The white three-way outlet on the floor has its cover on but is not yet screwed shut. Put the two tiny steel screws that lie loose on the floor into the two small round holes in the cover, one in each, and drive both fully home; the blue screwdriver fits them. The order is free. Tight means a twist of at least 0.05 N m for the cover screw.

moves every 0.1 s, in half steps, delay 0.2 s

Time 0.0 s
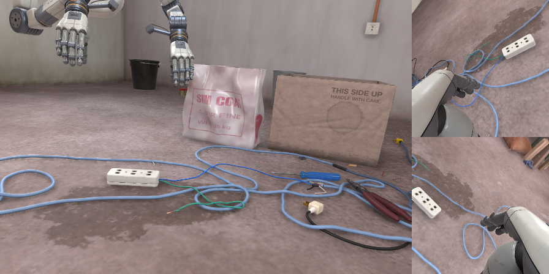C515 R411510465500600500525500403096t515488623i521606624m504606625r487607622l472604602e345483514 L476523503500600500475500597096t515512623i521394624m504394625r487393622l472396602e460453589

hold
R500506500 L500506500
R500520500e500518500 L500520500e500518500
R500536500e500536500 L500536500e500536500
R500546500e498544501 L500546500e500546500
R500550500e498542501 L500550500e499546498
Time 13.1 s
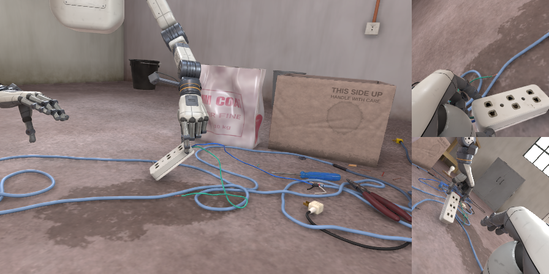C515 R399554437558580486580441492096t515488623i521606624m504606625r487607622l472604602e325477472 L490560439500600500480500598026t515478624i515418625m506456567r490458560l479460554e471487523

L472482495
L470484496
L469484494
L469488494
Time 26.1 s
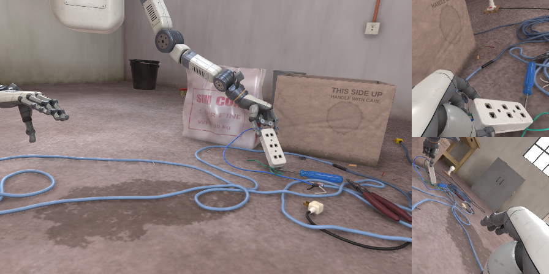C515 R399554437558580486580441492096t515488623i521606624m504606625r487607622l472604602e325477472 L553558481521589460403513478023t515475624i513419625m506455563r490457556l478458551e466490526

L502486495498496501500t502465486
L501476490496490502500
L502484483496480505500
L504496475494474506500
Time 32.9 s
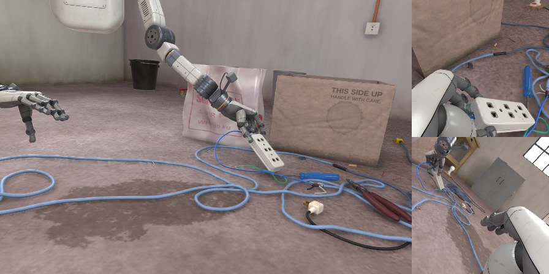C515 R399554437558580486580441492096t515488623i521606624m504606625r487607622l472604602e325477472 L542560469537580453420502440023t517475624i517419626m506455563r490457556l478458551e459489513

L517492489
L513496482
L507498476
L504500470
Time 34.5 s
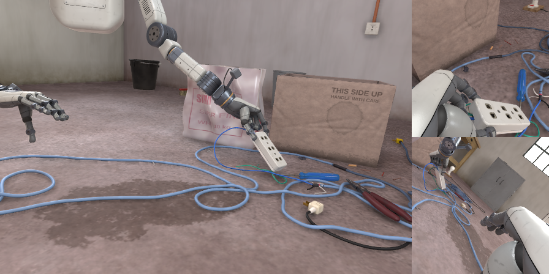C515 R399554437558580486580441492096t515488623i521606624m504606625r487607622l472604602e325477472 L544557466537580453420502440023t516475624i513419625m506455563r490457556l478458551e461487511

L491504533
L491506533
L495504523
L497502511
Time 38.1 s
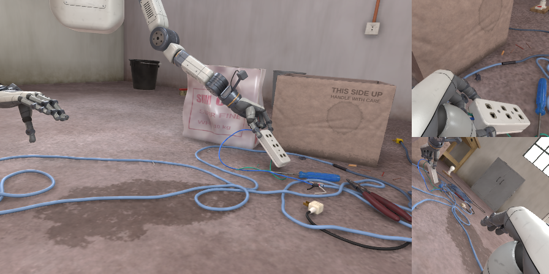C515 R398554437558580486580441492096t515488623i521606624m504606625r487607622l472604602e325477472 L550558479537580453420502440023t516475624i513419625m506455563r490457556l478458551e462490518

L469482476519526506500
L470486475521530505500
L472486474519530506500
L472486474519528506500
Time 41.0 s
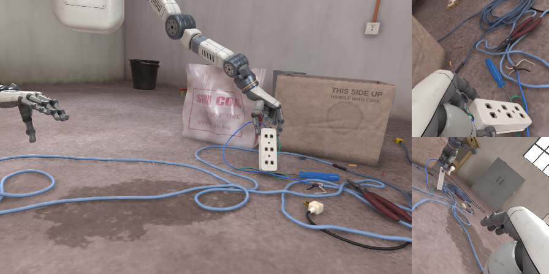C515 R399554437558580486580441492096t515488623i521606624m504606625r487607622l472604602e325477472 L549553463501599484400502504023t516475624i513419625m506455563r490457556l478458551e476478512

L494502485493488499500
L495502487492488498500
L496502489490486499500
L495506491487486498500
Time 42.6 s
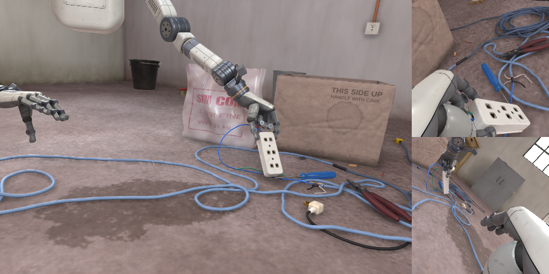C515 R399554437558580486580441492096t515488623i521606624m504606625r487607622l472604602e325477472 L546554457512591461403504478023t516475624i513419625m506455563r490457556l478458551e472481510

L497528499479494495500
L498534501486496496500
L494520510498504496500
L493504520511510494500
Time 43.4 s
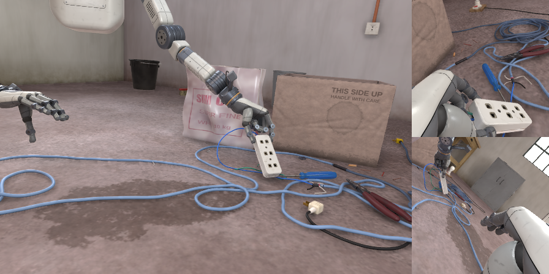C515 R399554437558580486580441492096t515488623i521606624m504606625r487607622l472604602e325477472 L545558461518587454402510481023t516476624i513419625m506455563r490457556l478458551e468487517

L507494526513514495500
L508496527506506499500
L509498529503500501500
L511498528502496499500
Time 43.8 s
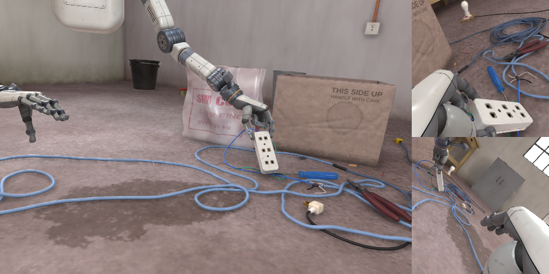C515 R399554437558580486580441492096t515488623i521606624m504606625r487607622l472604602e325477472 L545557467518591462402517495023t516476624i513419625m506455563r490457556l478458551e467489525

L513500527502494499500
L511500524
L509500516500496500500
hold
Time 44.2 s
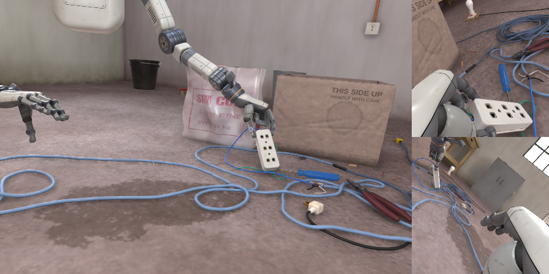C515 R399554437558580486580441492096t515488623i521606624m504606625r487607622l472604602e325477472 L548557473519591464402517492023t516476624i513419625m506455563r490457556l478458551e468490529

hold
hold
hold
L498482496498498501500
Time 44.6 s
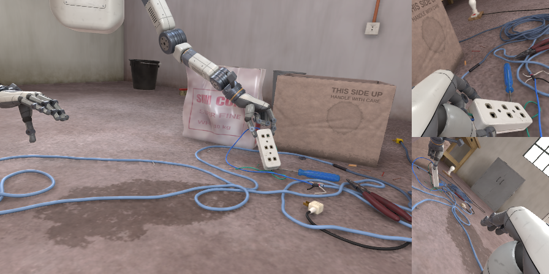C515 R399554437558580486580441492096t515488623i521606624m504606625r487607622l472604602e325477472 L549557475519591464402517491023t516476624i513419625m506455563r490457556l478458551e468490530

L498470492496492502500
L494482497492476502500
L487500505485460501500
L483506507482452501500t504464485
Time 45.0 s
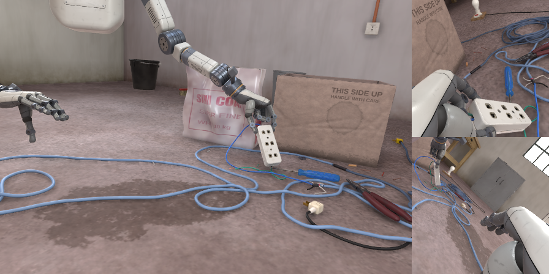C515 R399554437558580486580441492096t515488623i521606624m504606625r487607622l472604602e325477472 L548553474520591463402516486023t516476624i513419625m506455563r490457556l478458551e467490531

L484508504483452502500
L484510504483452502500
L485508506483456502500
L490504503489472501500
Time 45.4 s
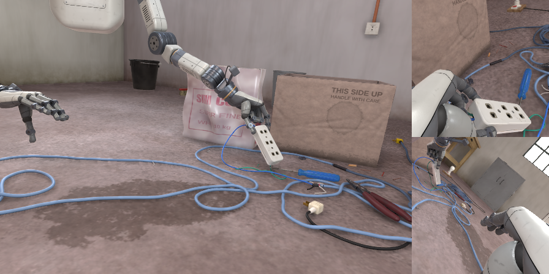C515 R399554437558580486580441492096t515488623i521606624m504606625r487607622l472604602e325477472 L545555475532586461413510452023t517476624i513420625m506455563r490457556l478458551e460492524

hold
L500500500
hold
hold
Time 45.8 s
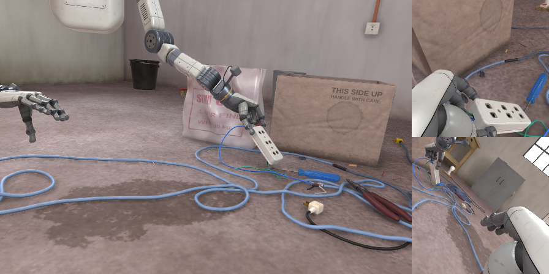C515 R399554437558580486580441492096t515488623i521606624m504606625r487607622l472604602e325477472 L544556475538584461422506437023t517475624i513420625m506455563r490457556l478458551e458492519

hold
hold
L504508507489504501500
L507516512480506502500
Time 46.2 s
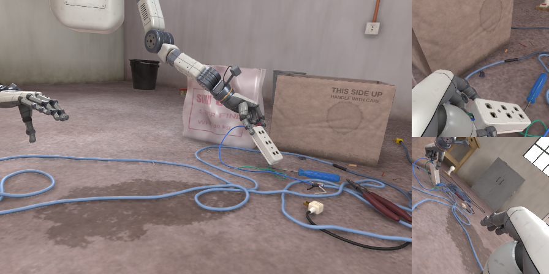C515 R399554437558580486580441492096t515488623i521606624m504606625r487607622l472604602e325477472 L544556475538584461422506437023t517475624i513420625m506455563r490457556l478458551e458492519

L506520511484506500500
L503520505488504500500
L498514496494500501500
L495504487500496500500t502464485
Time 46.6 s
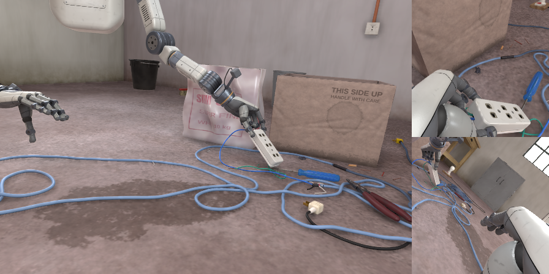C515 R399554437558580486580441492096t515488623i521606624m504606625r487607622l472604602e325477472 L545559477536580451420499440023t517475624i513420625m506455563r490457556l478458551e458492522

L492500482500496500500
L492500482500496500500
L492500482500496500500
L496498480500496500500
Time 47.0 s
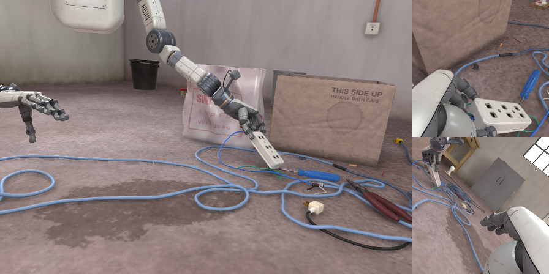C515 R399554437558580486580441492096t515488623i521606624m504606625r487607622l472604602e325477472 L544560474536579450421498439023t517475624i513419625m506455563r490457556l478458551e459492520

L497502481500496500500
L498500480500496500500
L497500481500496500500
L498498480500496500500
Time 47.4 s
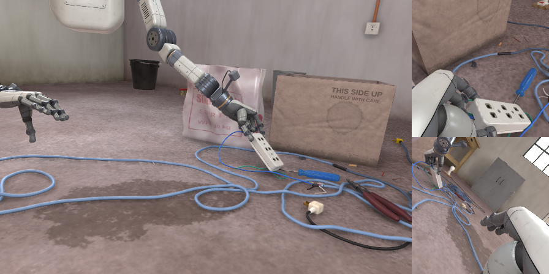C515 R399554437558580486580441492096t515488623i521606624m504606625r487607622l472604602e325477472 L543560470538579452423498436023t517475624i513419625m506455563r490457556l478458551e460490516

L498500480500496500500
L501500481500496500500
L501500481500496500500
L502498483500496500500
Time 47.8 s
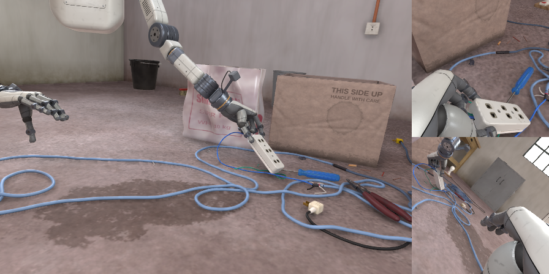C515 R399554437558580486580441492096t515488623i521606624m504606625r487607622l472604602e325477472 L542560466539579453425498434023t517475624i513419625m506455563r490457556l478458551e462487511

hold
L501500497
hold
hold
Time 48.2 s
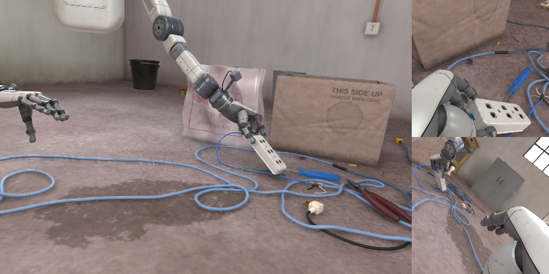C515 R399554437558580486580441492096t515488623i521606624m504606625r487607622l472604602e325477472 L543560463540579454427498432023t517475624i513419625m506455563r490457556l478458551e467482506

L500490504
L501482513500502500500
L502486529500504500500
L507494537498506501500
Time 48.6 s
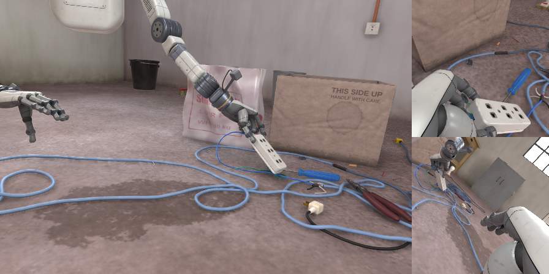C515 R399554437558580486580441492096t515488623i521606624m504606625r487607622l472604602e325477472 L543559464540579454426498432023t517475624i513419625m506455563r490457556l478458551e465483507

L511500542498506501500
L512502543498506501500
L510508535498506501500
L506520524
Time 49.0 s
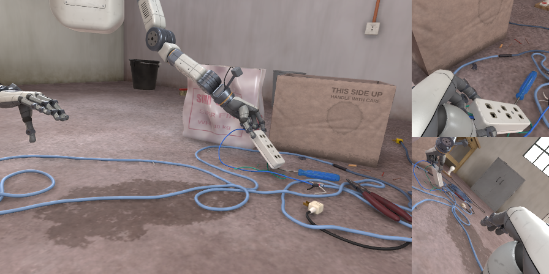C515 R399554437558580486580441492096t515488623i521606624m504606625r487607622l472604602e325477472 L544558472537579451424497436023t517475624i513419625m506455563r490457556l478458551e459490516

L503520510500502500500
L500510496
L499502487
L499500485
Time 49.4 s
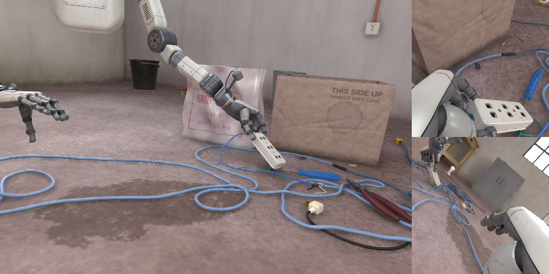C515 R399554437558580486580441492096t515488623i521606624m504606625r487607622l472604602e325477472 L545561476536579450422496438023t517475624i513419625m506455563r490457556l478458551e460491520

L499500485
L499500487
L499500489
hold
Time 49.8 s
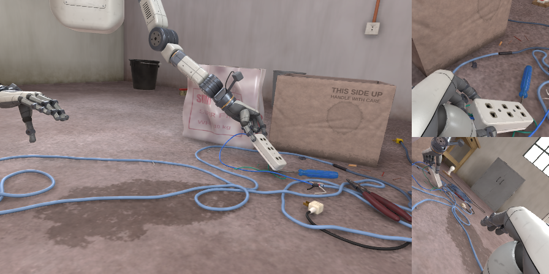C515 R399554437558580486580441492096t515488623i521606624m504606625r487607622l472604602e325477472 L545561473536579450422496438023t517475624i513419625m506455563r490457556l478458551e462490517

hold
hold
L498500492
L497502486500498500500
L495500482500496500500
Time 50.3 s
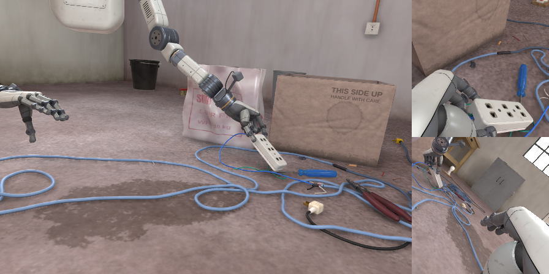C515 R399554437558580486580441492096t515488623i521606624m504606625r487607622l472604602e325477472 L545561472536579450422496438023t517475624i513419625m506455563r490457556l478458551e462489516

L495500482
L495500482500498500500
L498500483500498500500
L498500483500496500500
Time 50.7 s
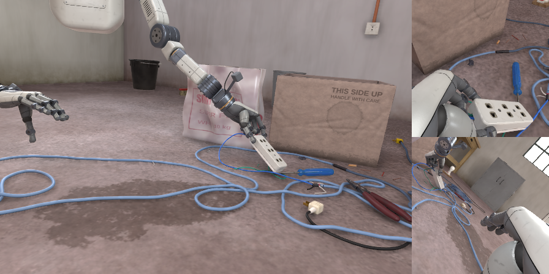C515 R399554437558580486580441492096t515488623i521606624m504606625r487607622l472604602e325477472 L544561468537579451423496436023t517475624i513419625m506455563r490457556l478458551e463487513

L497500486
L497500490
hold
hold
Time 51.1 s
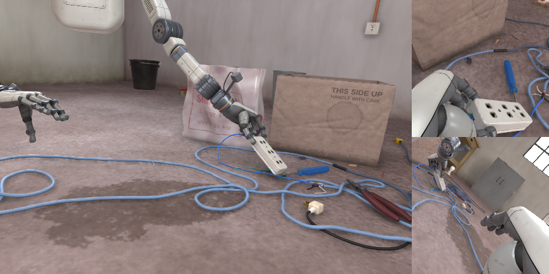C515 R399554437558580486580441492096t515488623i521606624m504606625r487607622l472604602e325477472 L543561465538579451424496435023t517475624i513419625m506455563r490457556l478458551e466483509

hold
L504484498500504500500
L504468500501510502500
L509474500503518501500
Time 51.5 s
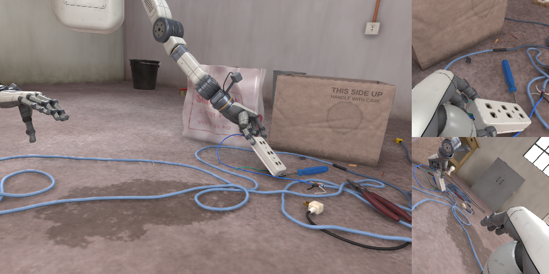C515 R399554437558580486580441492096t515488623i521606624m504606625r487607622l472604602e325477472 L543561464538579451424496435023t517475624i513419625m506455563r490457556l478458551e467483508

L516488496504528500500
L521494493504532500500
L520498491503532501500
L516510491503526501500
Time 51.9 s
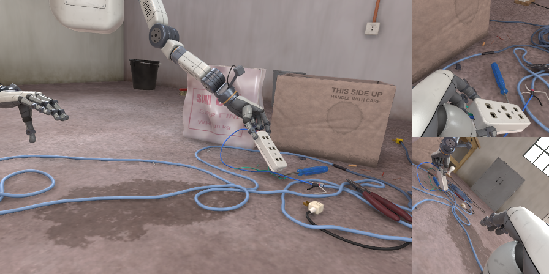C515 R399554437558580486580441492096t515488623i521606624m504606625r487607622l472604602e325477472 L546556463529580448415497448023t517475624i513419625m506455563r490457556l478458551e462488513

L513522495504518498500
L501518506505514497500
L492504518511512496500
L488498525515512494500
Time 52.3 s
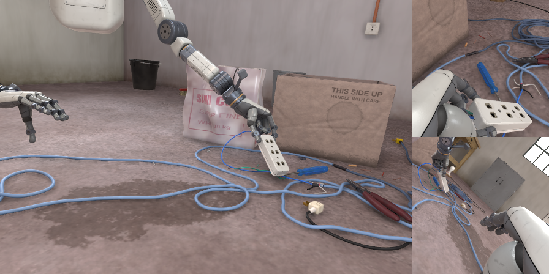C515 R399554437558580486580441492096t515488623i521606624m504606625r487607622l472604602e325477472 L548559462520582446407498463023t517475624i513419625m506455563r490457556l478458551e470483513

L490494528518514492500
L492494527519516489500
L494494526521518488500e482516530
L498496526520520491500e494510531
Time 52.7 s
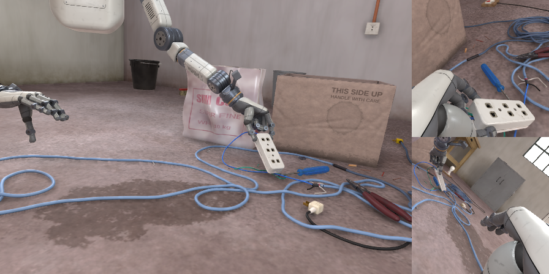C515 R399554437558580486580441492096t515488623i521606624m504606625r487607622l472604602e325477472 L546559468519587454404507473023t517475624i513419625m506455563r490457556l478458551e465488519

L506494527518522495500e507504537
L510494526511516496500
L506496528506506499500
L506498528503498501500
